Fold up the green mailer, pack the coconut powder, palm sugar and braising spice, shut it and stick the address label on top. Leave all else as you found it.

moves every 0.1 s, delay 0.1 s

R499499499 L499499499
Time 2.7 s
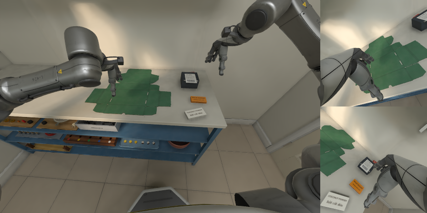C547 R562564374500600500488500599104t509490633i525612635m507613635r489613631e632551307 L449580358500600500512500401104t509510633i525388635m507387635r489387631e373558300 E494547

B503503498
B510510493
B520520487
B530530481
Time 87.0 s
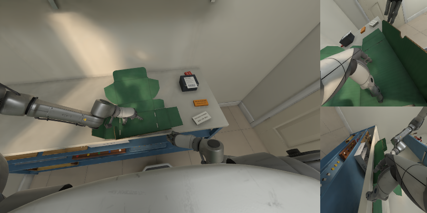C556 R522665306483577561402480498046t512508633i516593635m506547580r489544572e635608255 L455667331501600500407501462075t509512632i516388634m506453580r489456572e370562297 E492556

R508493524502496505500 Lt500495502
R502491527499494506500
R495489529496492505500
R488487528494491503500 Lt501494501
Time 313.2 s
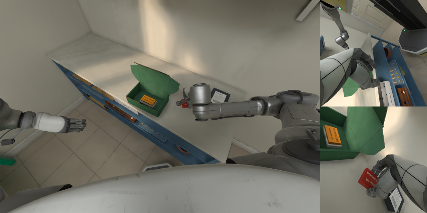C556 R539637348519598502490500600050t513517634i525583635m507583635r488579631e623587309 L400626306511587549402500522035t514475634i525424635m506423635r489423632e348524228 E492556

R448503498500515500500t499513498e431533529
R448503504500515500500t499513498e434511534
R449502510501514500500t499513498e438481544
R453502517501513500500t499513498e443469542
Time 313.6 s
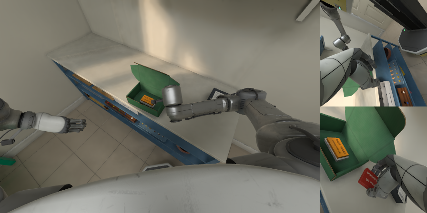C556 R517638348519598498512500599050t513517634i525583635m507583635r489579631e596599322 L400626306511587549402500522035t514475634i525424635m506423635r489423632e348524228 E492556

R455502523500513501500t499513498e445474532
R456502525500512502500t499513498e447475525
R456501526500512502500t499513498e447468523
R458501528500511501500t499513498e446463520
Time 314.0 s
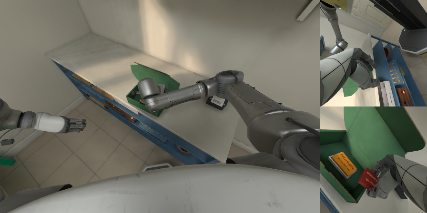C556 R498640357518598495530500596050t513517634i525583635m507583635r489579631e573587336 L400626306511587549402500522035t514475634i525424635m506423635r489423632e349524228 E492556

R458502530500511501500t499513498e446462515
R459502530501511502500t499513498e444463510
R464501527501510502500t499513498e450474503
R478500517t499513498e469489499
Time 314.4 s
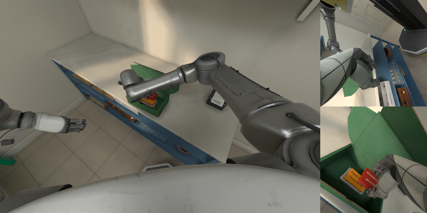C556 R480641369516598492545500589050t513517634i525583635m507583635r489579631e550572342 L400626306511587549402500522035t514475634i525424635m506423635r489423632e349524228 E492556

R494499505501502501500t499513498e488497499
R502499499501500501500t499513498
R503499499t499513498
R502503500t499513498
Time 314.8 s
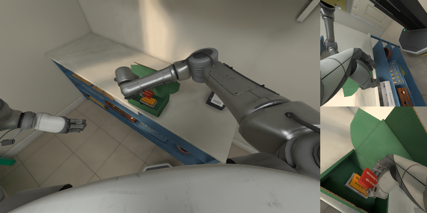C556 R477641372515598492548500588050t513517634i525583635m507583635r489579631e542569342 L400626306511587549402500522035t514475634i525424635m506423635r489423632e349524228 E492556

R500517502t499513498i500492499r499500501
R499529502t499513498
R500530501t499513498
R501524500t499513498r500498500
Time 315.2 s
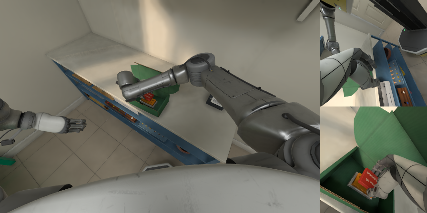C556 R476650373515598492548500588050t513517634i525583635m507583635r488579632e541573341 L400626306511587549402500522035t514475634i525424635m506423635r489423632e349524228 E492556

R502517500t499513498
R502513498500501500500t499509499i499494499m499496499r500499500
R501507498t500503500i500498500m500499500r500501500
Rt500499500i500501500m500501500
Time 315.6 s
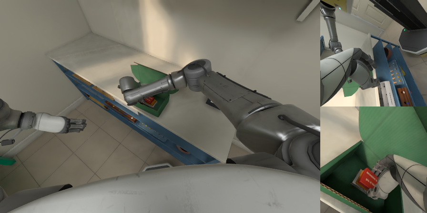C556 R476657373516598491549500587051t513516634i525583635m506583635r488578631e540578339 L400626306511587549402500522035t514475634i525424635m506423635r489423632e349524228 E492556

Rr500502500
Ri500501500m500501500r500503500
Rt500499500i500501500m500501500
Rt500497500i500504500m500503500r500506501
Rt499493500i500507500m500507500r500510501
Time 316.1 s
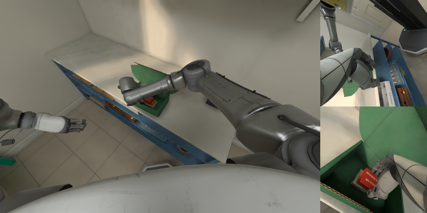C556 R476657373516598492549499587054t513515634i526585635m507585635r488580631e539578339 L400626306511587549402500522035t514475634i525424635m506423635r489423632e349524228 E492556

Rt499495500r500515500
Rt500498500i499504500r500509500
Rr500503499
hold
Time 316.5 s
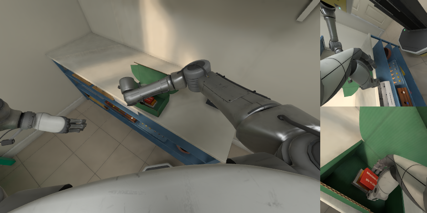C556 R476657373516598491549500587066t512509634i525592635m507592635r488594632e539578339 L400626306511587549402500522035t514475634i525424635m506423635r489423632e349524228 E492556

Rr500499500
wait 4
R502499500
R503499500e499497501
hold
hold
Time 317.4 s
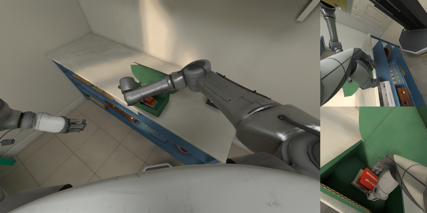C556 R477657373516598491549500587066t512510634i525592635m507592635r488593631e540578339 L400626306511587549402500522035t514475634i525424635m506423635r489423632e349524228 E492556

hold
R500476498
R502456495500499501500
R512458483500492502500e525476511
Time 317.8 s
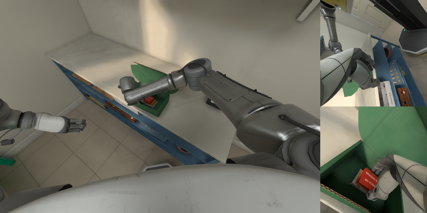C556 R477654373515598492549500587066t512510634i525592635m507592635r488593631e540576340 L400626306511587549402500522035t514475634i525424635m506423635r489423632e349524227 E492556

R523475470500486503500e539483509
R529486463500483503500e544488506
R529489462500482504500
R528490461500481504500
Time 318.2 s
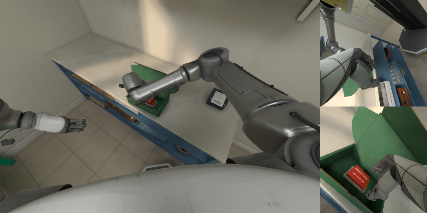C556 R483642364513599495534500594066t512510634i525592635m507592635r488593631e555568344 L400626306511587549402500522035t514475634i525424635m506423635r489423632e349524228 E492556

R528490461500482504500
R528490460499482504500e541492496
R528491461499482504500e541490495
R529491460500481503500
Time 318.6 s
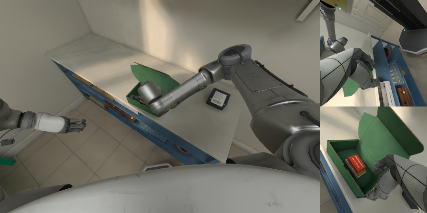C556 R494638349507600499509501600066t512510634i525592635m507592635r488593631e573565343 L400626306511587549402500522035t514475634i525424635m506423635r489423632e349524228 E492556

R528491462500483503500
R520493473499488503500
R511496484499493502500
R505498491499496501500
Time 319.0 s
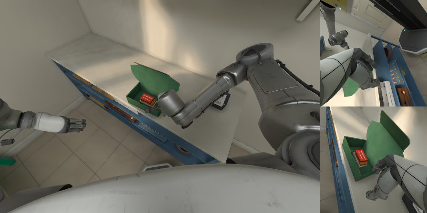C556 R504634335503600500485500599066t512510634i525592635m507592635r488593631e587563340 L400626306511587549402500522035t514475634i525424635m506423635r489423632e348524228 E492556

R502499491499496501500e512524489
R504498492500497501500e520548479
R502498491501495501500e520570468
R495496489501493502500e510597451
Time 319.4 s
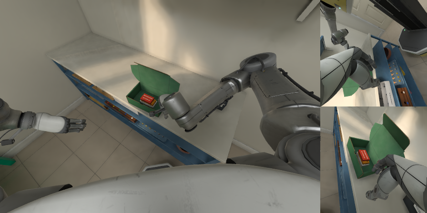C556 R505634332502600500480501598066t512510634i525592635m507592635r488593631e594573335 L400627306511587549402500522035t514475634i525424635m506423635r489423632e349524228 E492556

R501496492e501615428
R514500496500500500500e495606417
R517501496501501499500e490575429
R512500493501499500500e485551445
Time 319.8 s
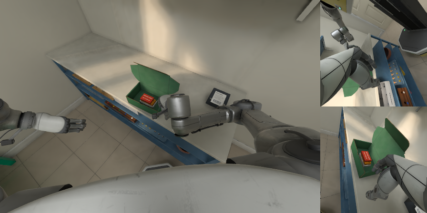C556 R506632329500600499474501596066t512510634i525592635m507592635r488593631e595613310 L400626306511587549402500522035t514475634i525424635m506423635r489423632e348524228 E492556

R508500495e487531464
Re493515482
R502500499
hold
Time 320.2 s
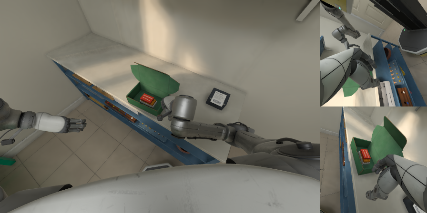C556 R509632328500600500472500596066t512510634i525592635m507592635r488593631e591627294 L400626306511587549402500522035t514475634i525424635m506423635r489423632e348524228 E492556

hold
B501503497
B504509487
B508519474
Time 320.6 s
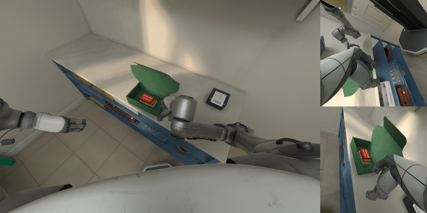C556 R509632328500600500473500596066t512510634i525592635m507592635r488593631e591628294 L400626306511587549402500522035t514475634i525424635m506423635r489423632e348524228 E492556

B512529460
B516538449
B520544439
B524550430
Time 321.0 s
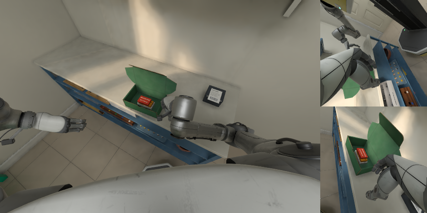C556 R509632328500600500473500596066t512510634i525592635m507592635r488593631e590628295 L399626306511587549402500522035t514475634i525424635m506423635r489423632e347525229 E492556

B526553424
B527556421
B526556420
B526555422
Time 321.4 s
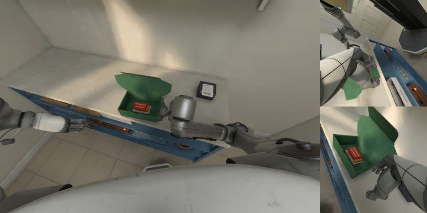C556 R509632328500600500473500596066t512510634i525592635m507592635r488593631e591628294 L400626306511587549402500522035t514475634i525424635m506423635r489423632e348525229 E492556

B525553426
B523549432
B519542440
B516535450
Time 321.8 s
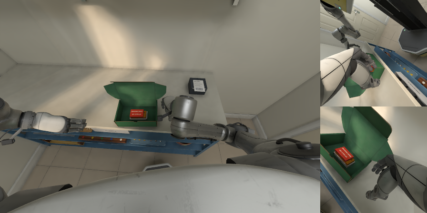C556 R510632328500600500473500596066t512510634i525592635m507592635r488593631e592628294 L400626306511587548402500522035t514475634i525424635m506423635r489423632e349524228 E492556

B512527462
B508518475
B503508489
hold
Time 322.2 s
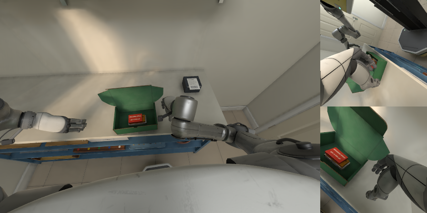C556 R510632327500600500473500596066t512510634i525592635m507592635r488593631e593628293 L401626306511587548403500522035t514475634i525424635m506423635r489423632e349524228 E492556

hold
hold
hold
hold
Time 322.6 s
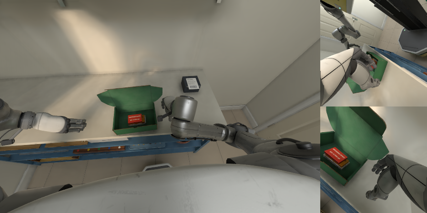C556 R509632328500600500473500596066t512510634i525592635m507592635r488593631e591628294 L400626306511587549402500522035t514475634i525424635m506423635r489423632e348524228 E492556

hold
hold
hold
R501498503502493500500t501504500i500497500m500497500r500497500e506499497
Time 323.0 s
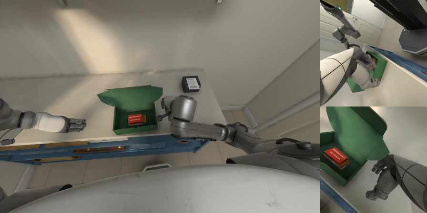C556 R509632327500600500473500596066t512510634i525592635m507592635r488593631e591628294 L400626306511587549402500522035t514475634i525424635m506423635r489423632e349524228 E492556

R500498508505485500500t501507500i500493500m500494500r500494500e513497496
R500497511506481500500t502510500i500491500m500491500r500491500e520493497
R500497510506481501500t502510500i500490500m500490500r500490500e523488501
R501496510506481501500t501505500i500497500m500494500
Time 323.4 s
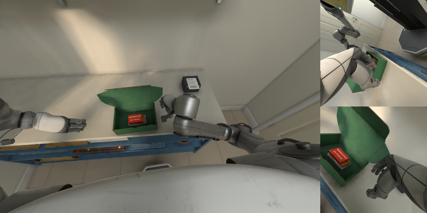C556 R509632331500600505457496590053t513516634i525586635m507586635r488587632e596626293 L400626306511587549402500522035t514475634i525424635m506423635r489423632e348524228 E492556

R501497509506481501500t500506500i500496500m500499500r500494500
R501496509506482501500t500498500i500498500m500499500r500499500
R502495508506482501500t500501500i500495500m500496500r500497500
R502495507506481501500t500501500i500498500m500499500
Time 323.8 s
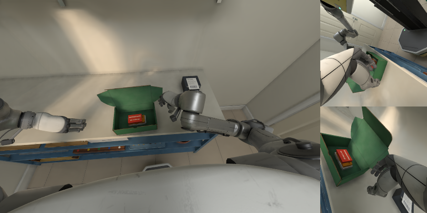C556 R508631335497599513435488575041t514523634i525579635m507581635r488579632e606619295 L400626306511587549402500522035t514475634i525424635m506423635r489423632e348524228 E492556

R503495507506481501500t501514497i500493498m500497499
R503495507506482502500t500500501i500499500m500499500
R503495507506482502500t499497501m500501501
R503495506506481502500t500506499i500496500m500498500
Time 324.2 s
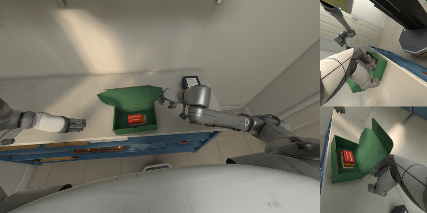C556 R509629339492598520418482554030t515529633i525574635m507577635r488577632e615611296 L400626306511587549402500522035t514475634i525424635m506423635r489423632e348524228 E492556

R503494506506481502500t500499500i500501500m500499500
R504494506506482502500t500498500
R504494506506482501500
R504494505506481501500i500501500
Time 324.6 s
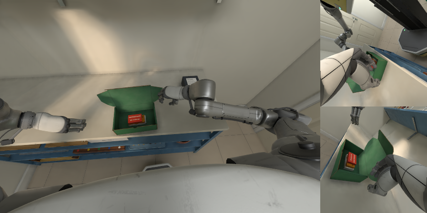C556 R509627342484595525407477528033t515527634i525575635m507576635r488577632e624599298 L400626306511587549402500522035t514475634i525424635m506423635r489423632e348524228 E492556

R503494505506481502500
R503495506506482502500
R503495506506482502500
R504494506506481501500
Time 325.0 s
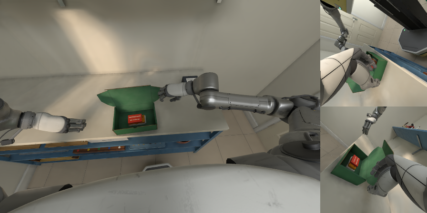C556 R510624344475593528404474500035t514525634i525576635m507576635r488577632e629585303 L400626306511587549402500522035t514475634i525424635m506423635r489423632e348524228 E492556

R504494506505481501500
R504494506505482502500
R503494507505482502500
R503494507506482501500
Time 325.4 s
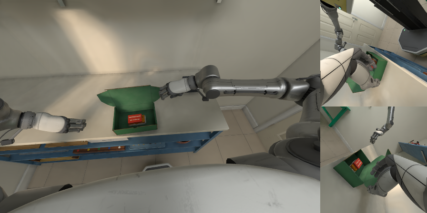C556 R510622347465589528408472473035t514525634i525576635m507576635r488577632e630567310 L400626306511587549402500522035t514475634i525424635m506423635r489423632e348524228 E492556

R502494506506481501500 L501499500500501500500
R502494505505481502500 L502496508501508499500
R502494506505481502500 L503493517502515498500
R502494507505481502500 L503492522502518497500
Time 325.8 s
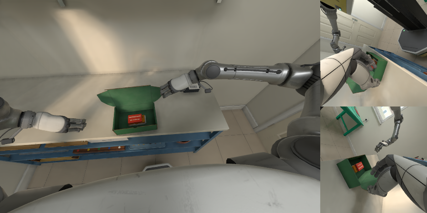C556 R511620351456586525419474448035t514525634i525576635m507576635r488577632e628562314 L400626307514586549403500526035t514475634i525424635m506423635r489423632e348525230 E492556

R501495507505481502500 L503492522502519497500
R501495506505481502500 L503491522502519497500
R502495506506481502500 L504491521502519497500
R501495506506481502500 L504491521502519498500
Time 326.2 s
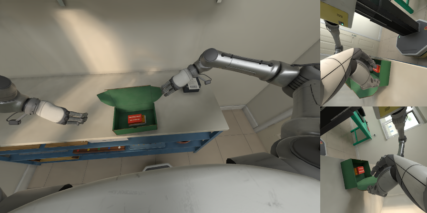C556 R511617353447582519437476426035t514525634i525576635m507576635r488577632e623567317 L401622316530584545414503551035t514475634i525424635m506423635r489423632e347530240 E492556

R501495507506482502500 L504491522502519498500
R501495508505482502500e480502516 L504492523502519498500e506512538
R501496507505481502500 L504492523502519497500e508513538
R499496507506481502500 L504492522502519497500
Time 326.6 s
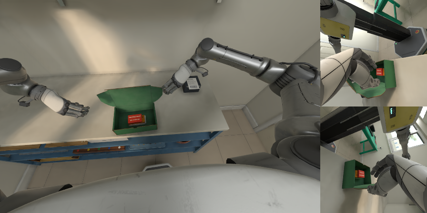C556 R511615356440579510460481410035t514525634i525576635m507576635r488577632e617570322 L403619325545581537432505573035t514475634i525424635m506423635r489423632e349535254 E492556

R499496507506482502500 L504492522502519498500e510522535
R499495507506482502500 L504491522503519498500e511525534
R499495507505482502500 L504492522502519498500
R498495507505482502500 L505492523502518498500
